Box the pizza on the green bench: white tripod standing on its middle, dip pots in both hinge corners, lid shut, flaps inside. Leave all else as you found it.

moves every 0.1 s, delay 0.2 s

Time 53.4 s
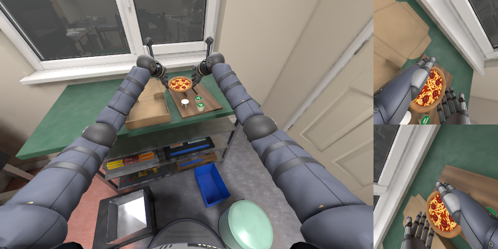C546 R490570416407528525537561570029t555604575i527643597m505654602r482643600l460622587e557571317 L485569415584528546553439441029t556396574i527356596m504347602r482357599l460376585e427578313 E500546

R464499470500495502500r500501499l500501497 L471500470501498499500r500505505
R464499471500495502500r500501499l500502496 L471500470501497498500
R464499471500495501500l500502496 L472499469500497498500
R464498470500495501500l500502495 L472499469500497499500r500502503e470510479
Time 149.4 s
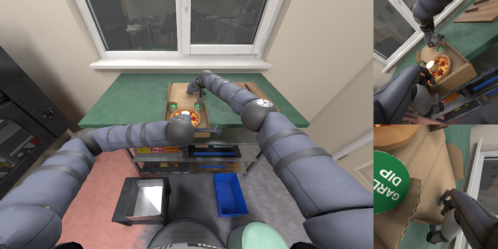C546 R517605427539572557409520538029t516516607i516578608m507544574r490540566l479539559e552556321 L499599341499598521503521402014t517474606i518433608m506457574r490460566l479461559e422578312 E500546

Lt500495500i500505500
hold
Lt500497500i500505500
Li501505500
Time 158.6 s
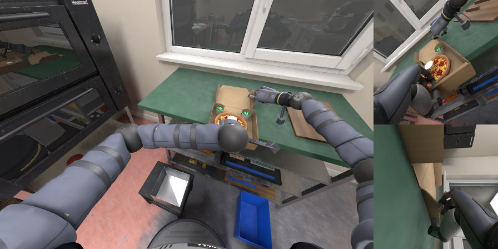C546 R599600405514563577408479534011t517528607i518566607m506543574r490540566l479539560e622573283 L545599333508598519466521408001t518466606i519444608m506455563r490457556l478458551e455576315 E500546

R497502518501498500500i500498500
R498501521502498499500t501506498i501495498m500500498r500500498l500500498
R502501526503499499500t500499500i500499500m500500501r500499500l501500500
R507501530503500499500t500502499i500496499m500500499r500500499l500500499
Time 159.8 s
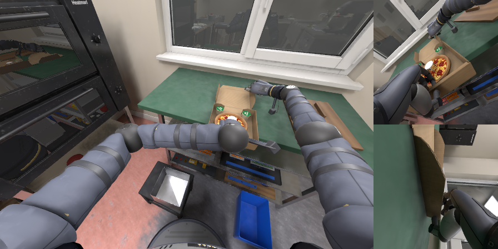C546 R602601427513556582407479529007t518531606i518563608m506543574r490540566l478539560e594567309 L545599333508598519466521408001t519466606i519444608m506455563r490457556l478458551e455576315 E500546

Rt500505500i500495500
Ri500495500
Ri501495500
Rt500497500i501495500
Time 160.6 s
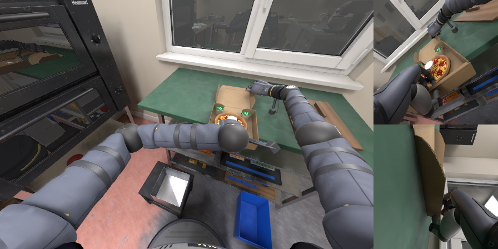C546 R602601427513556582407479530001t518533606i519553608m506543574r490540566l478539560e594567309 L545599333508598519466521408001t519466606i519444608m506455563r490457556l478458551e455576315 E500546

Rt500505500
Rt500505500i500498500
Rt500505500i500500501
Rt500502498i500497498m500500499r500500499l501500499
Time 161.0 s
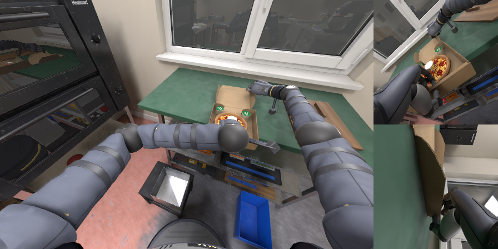C546 R602601427514556582407479530000t518537607i519552608m506543574r490540566l478539560e594567309 L545599333508598519466521408001t519466606i519444608m506455563r490457556l478458551e455576315 E500546

Rt501505496i502493495m500500497r500500497l501500497
Rt501508494i502490493
Rm500500497r500500497l501500497
Rt501509496m500500497r500500497l501500497
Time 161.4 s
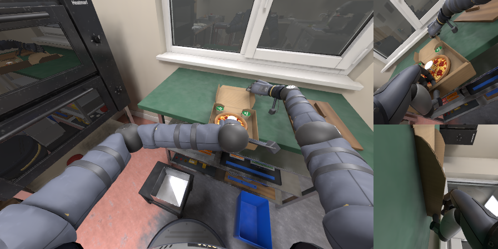C546 R602600427513556582407479530000t518537605i521552607m506543572r490540564l479539557e594567309 L545599333508598519466521408001t519466606i519444608m506455563r490457556l478458551e455576315 E500546

Rm500500497r500500497
Ri501491494m500500497r500500497l500500498
Rm500500497r500500497l500500498
hold
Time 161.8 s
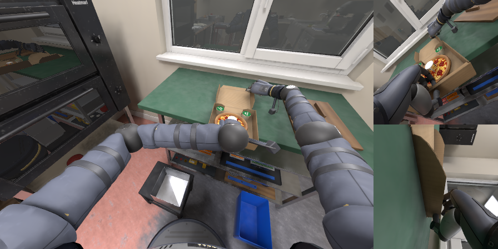C546 R602601427513556582407479530000t517538605i520552607m506543568r491540560l479539554e594567309 L545599333508598519466521408001t519466606i519444608m506455563r490457556l478458551e455576315 E500546

Rm500500497r500501498l500501498
hold
R500495499
R500487496500499499500m500501498r499501499l500501499
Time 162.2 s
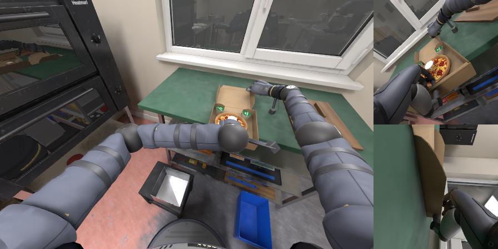C546 R602601427513556582407479530000t517537606i519552607m506543565r491540558l479540552e594567309 L545599333508598519466521408001t519466606i519444608m506455563r490457556l478458551e455576315 E500546

R498475491500497499500
R496464486501495499500
R494458481501495498500m500501500r500501499l500501499e532493478
R492457477501495497500e532491477
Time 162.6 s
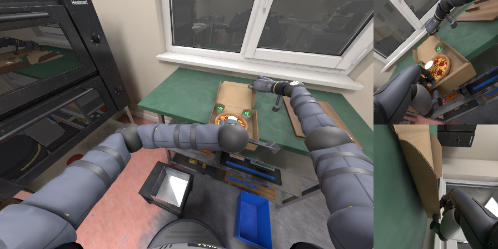C546 R602590424511555583406480526000t517537606i519551607m506544563r490541557l478541551e603569303 L545599333508598519466521408001t518466606i519445608m506455563r490457556l478458551e455576315 E500546

R491459474502495497500e530490476 L501500502
R490462472502495497500 L501500504e500494502
R490464471502495496500 L502500507e499488504
R490467472503496496500 L503500511e500487504
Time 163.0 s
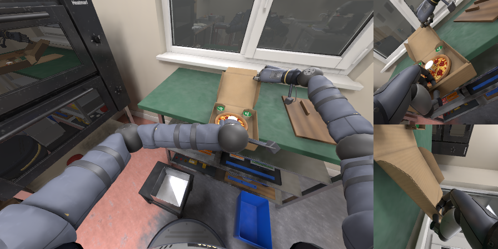C546 R598572413508552585403484519000t517537606i519551607m506545563r490542556l478542551e617564293 L545599333508598519466521408001t519466606i519445608m506455563r490457556l478458551e455575315 E500546

R490472473504497496500 L504500514e500486504
R491477473504497495500 L505500516t500492496e501484504
R491482472505497494500 L506500517e502482504
R490487471505498494500 L506499518e502479504
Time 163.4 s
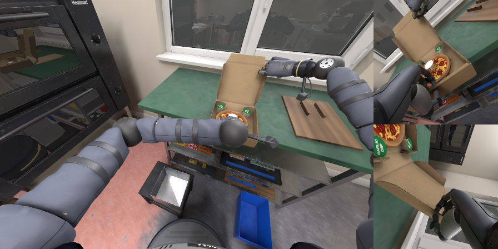C546 R594559400508546588401492513000t518537606i519551607m506545563r490542556l478542550e625560283 L547600340507598519466521408001t518466606i519445608m506455563r490457556l478458551e455569317 E500546

R490492471506499494500 L505500519e502484503
R489494470506499494500 L505500519e503493501
R489500470507499493500 L505500517e503497500
R490508470507500493500 L505500516
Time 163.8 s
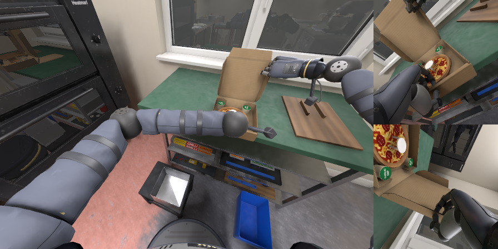C546 R589555387510537592401500511000t518537606i519551607m506545563r490542556l478542550e632558272 L549599348507598519466520408001t518466606i519445608m506455563r490457556l478458551e456562318 E500546

R491513472507500493500 L505500513
R492515476507500494500 L504501510
R493513481506500496500 L502501507
R495510486504500497500
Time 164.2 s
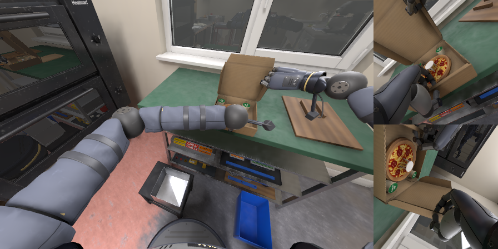C546 R586559376514526596401508512000t518537606i519551607m506545563r490542556l478542550e637556258 L551599353507598519466521408001t518466606i519445608m506455563r490457556l478458551e458562318 E500546

R497506493502500498500 L500501502
R498503498
hold
hold
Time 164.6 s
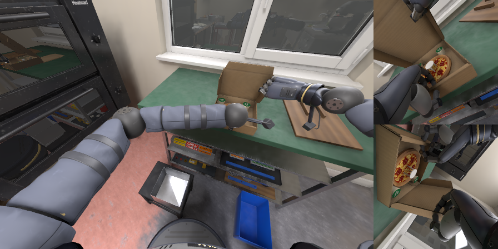C546 R585562372514521597401510512000t518537606i519551607m506545563r490542556l478542550e638555254 L551599354508598519466521408001t518466606i519445608m506455563r490457556l478458551e458562318 E500546

hold
hold
hold
hold
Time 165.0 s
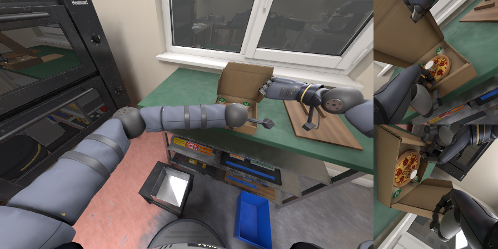C546 R585562372514522597401510512000t518537606i519551607m506545563r490542556l478542550e638555254 L551599354508598519466521408001t518466606i519444608m506455563r490457556l478458551e458562318 E500546

hold
hold
Rt501510494i502490494r500501500
hold
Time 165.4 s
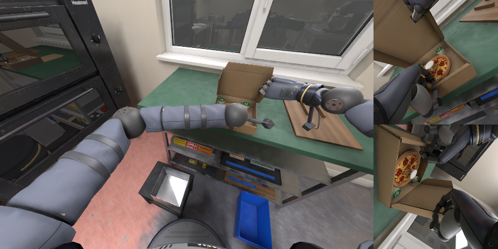C546 R585562372514522597401510512000t518537606i519551607m506545563r490542556l478542550e638555254 L551599354508598519466521408001t518465606i519444608m506455563r490457556l478458551e458562318 E500546

hold
hold
hold
hold
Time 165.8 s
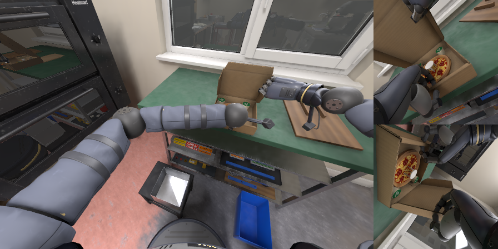C546 R585562372514522597401510512000t518537606i520551608m506545563r490543556l478542550e638555254 L551599353508598519466521408001t518465606i519444608m506455563r490457556l478458551e458562318 E500546

hold
hold
hold
hold
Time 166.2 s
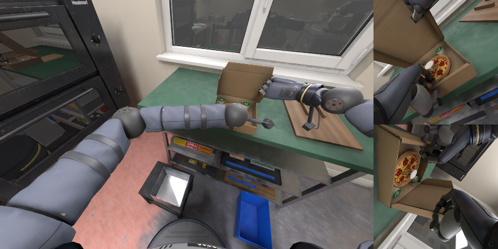C546 R585562372514522597401510512000t518537606i520551608m506545563r490543556l478542550e638555254 L551599353508598519466521408001t518465606i519444608m506455563r490457556l478458551e458562318 E500546

hold
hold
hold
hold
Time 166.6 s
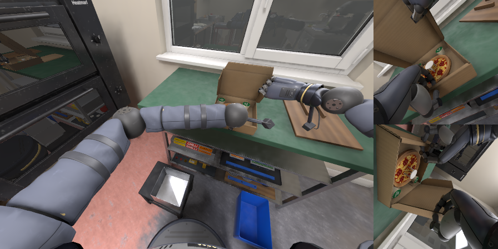C546 R585562372514522597401510512000t518537606i520551608m506545563r490543556l478542550e638555254 L551599353508598519466521408001t518465606i519444608m506455563r490457556l478458551e458562318 E500546

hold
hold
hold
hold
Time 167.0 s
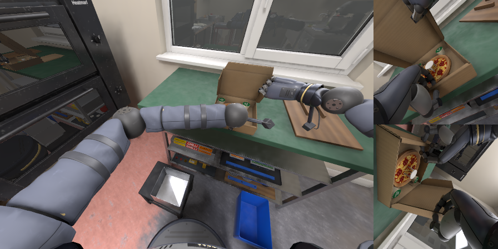C546 R585562372514522597401510512000t518537606i520551608m506545563r490543556l478542550e638555254 L551599353508598519466521408001t518465606i519444608m506455563r490457556l478458551e458562318 E500546

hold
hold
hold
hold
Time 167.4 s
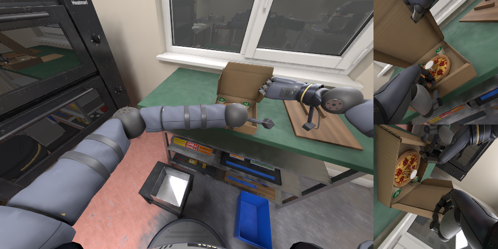C546 R585562372514522597401510512000t518537606i520551608m506545563r490543556l478542550e638555254 L551599353508598519466521408001t518465606i519444608m506455563r490457556l478458551e458562318 E500546

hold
L499501500500500500500
R498500501 B500500499
B500500497
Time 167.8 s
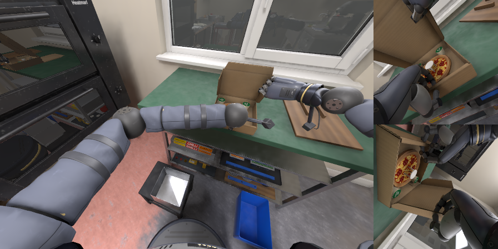C546 R585562372514522597401510512000t518537606i520551608m506545563r490543556l478542550e638555254 L551599353508598519466521408001t518465606i519444608m506455563r490457556l478458551e458562318 E500546

R498500501 L498500501 B500500495
R498500501 L498500501500499500500 B500500493
R497500502500499500500 L497501501 B500500492
R495500503 L496501501 B500500491
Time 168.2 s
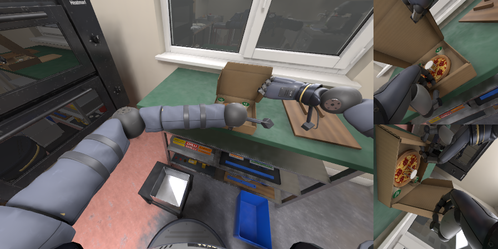C546 R584562373514522597401510512000t518537606i520551608m506545563r490543556l478542550e638555255 L551599354507598519467520408001t518465606i519444608m506455563r490457556l478458551e458562318 E500546

R493500505500499500500 L493500503501499500500 B500500489
R491500505500498500500 L492500503500498500500 B500500488
R491501505500498500500 L492501503500498500500 B500500487
R489501506501498500500 L490501503500498500500 B500500486
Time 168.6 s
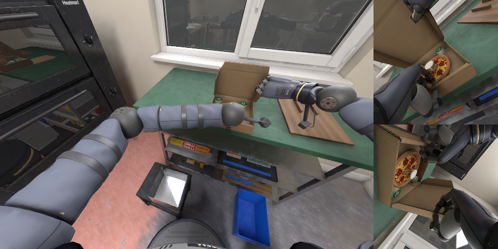C546 R581562375512522597401510510000t518537606i520551608m506545563r490543556l478542550e637557258 L548599355507598519469520407001t518465606i519444608m506455563r490457556l478458551e455562318 E500546

R487500507500498500500 L488501504500498500500 B500500484
R486500508500497500500 L487500504500497500500 B500500483
R485500508500497500500 L487500505501497500500 B500500482
R484501508500497500500 L486501505501497500500 B500500481
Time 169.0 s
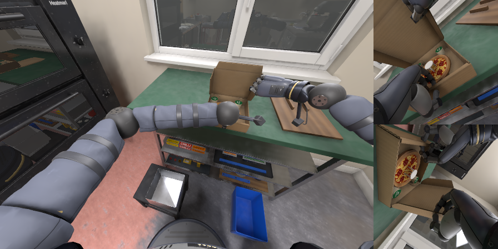C546 R574562378508522597401510506000t518537606i520551608m506545563r490543556l478542550e635559264 L542599356506598519473520406001t518465606i519444608m506455563r490457556l478458551e451563318 E500546

R482500508500497500500 L484501505500497500500t502493497i501508495e487498501 B500500480
R480500509500496500500 L483501504500497500500 B500500480
R479500509500496500500 L482501504500496500500 B500500479
R479501508500496500500 L481501504500496500500 B500500478
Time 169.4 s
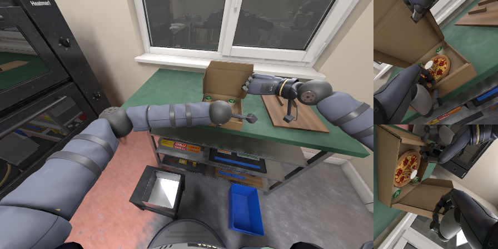C546 R565562382502522598401510500000t518537606i520551608m506545563r490543556l478542550e631562272 L535599359505598520478521405001t518465606i519444608m506455563r490457556l478458551e445562319 E500546

R479501508500496500500 L481501505500496500500 B500500477
R478500509500496500500 L481501504500496500500 B500500477
R476500509500496500500 L479501504500496500500 B500500476
R475500508500496500500 L478501504500496500500e484498499 B500500476
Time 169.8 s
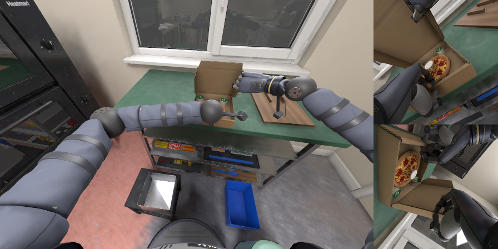C546 R557562385497522598401510495000t518537606i520551608m506545563r490543556l478542550e627564278 L527599360504598520483520404001t518466606i519444608m506455563r490457556l478458551e440563319 E500546

R474501508500496500500 L478501504500495500500e484497499 B500500476
R474501508500495500500e487502518 L478501503501495501500 B500500476
R474500507500495500500e487501517 L478501503501495501500 B500500476
R474500507501496500500e487501516 L478501502500496500500 B500500476
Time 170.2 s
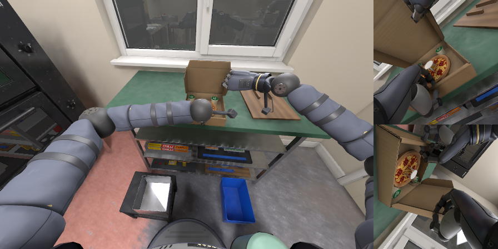C546 R543562389489522597401511487000t518537606i520551608m506545563r490543556l478542550e621566288 L516599362502598521491521403001t518466606i519444608m506455563r490457556l478458551e432562318 E500546

R473501506501496500500 L477500502500496500500 B500500476
R473500506500495500500 L477500501500495500500 B500500476
R474500506499495500500 L478501501500495500500 B500500476
R474500505500496500500 L478501501500496500500 B500500477
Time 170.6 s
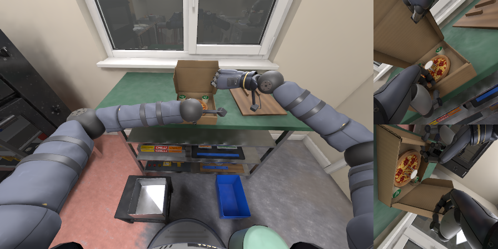C546 R531562391483522596403511480000t518537606i520551608m506545563r490543556l478542550e615566295 L506599363501598521498521402001t518466606i519444608m506455563r490457556l478458551e424563316 E500546

R474500504500496500500 L478501500500496500500 B500500477
R474500504500495500500 L478501500500495500500 B500500478
R474500504500495500500 L478501500500495500500 B500500479
R474500503500496501500 L479501499500496500500e485497495 B500500480
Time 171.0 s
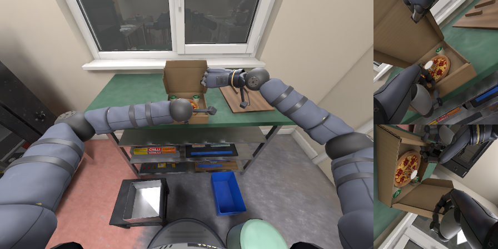C546 R520562393476522595404511473000t518537606i520551608m506545563r490543556l478542550e607567301 L496599363500598520504520402001t518466606i519444608m506455563r490457556l478458551e417563314 E500546

R475501502500496501500 L479501499500496500500 B500500480
R476501501501496500500 L480501499500496501500 B500500481
R477500502501496500500 L481501498500496501500 B500500482
R478500501500496500500 L481501498500496500500 B500500484
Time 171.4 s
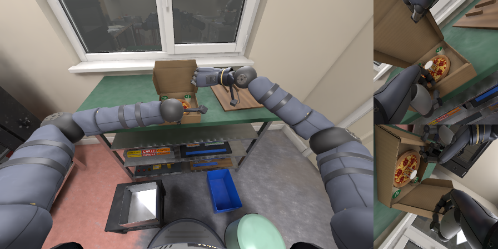C546 R508562394470521593406510467000t518537606i520551608m506545563r490543556l478542550e600568306 L487599362498598520510520403001t518466606i519444608m506455563r490457556l478458551e411563312 E500546

R479500501500497500500 L482500498500496500500 B500500485
R480500501500497500500 L483500498501497500500 B500500486
R482500500500497500500t502510495 L485501498501497500500 B500500487
R484500500500497500500e490497506 L487501499500497500500 B500500488
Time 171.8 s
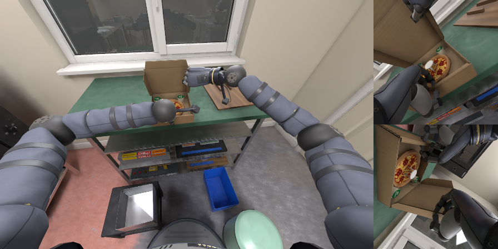C546 R500562394466522591408510463000t518537606i520551608m506545563r490543556l478542550e594569309 L480599361497598520515521403001t518466606i519444608m506455563r490457556l478458551e406563309 E500546

R485500500 L488501498500498500500 B500500489
R486501500500498500500 L488501498500498500500 B500500491
R487501500500498500500 L489501498500498500500e493496496 B500500493
R489501500500498500500 L491501499500498500500 B500500495
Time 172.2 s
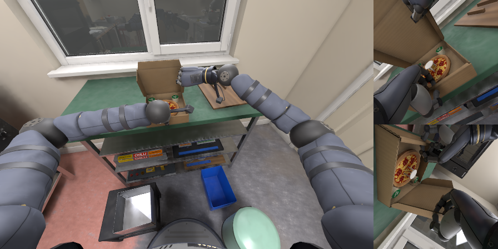C546 R494562394462522590409510460000t518537606i520551608m506545563r490543556l478542550e590568311 L475599360497598520519521404001t518466606i519444608m506455563r490457556l478458551e402563307 E500546

R491501500 L493501499 B500500496
R493500500500499500500 L494500499500499500500 B500500497
R494500500 L495500499
R495500500500499500500 L496501499501499500500
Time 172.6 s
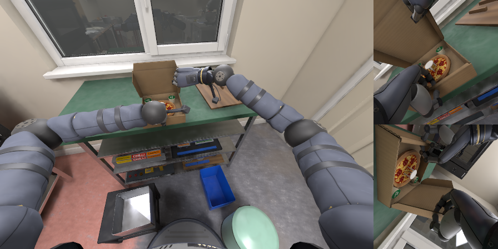C546 R490562394460522589410510458000t518537606i520551608m506545563r490543556l478542550e587568313 L472600360496598520521520404001t518466606i519444608m506455563r490457556l478458551e400562306 E500546

R496501500 L497501500
R497500500 L498501500
hold
hold
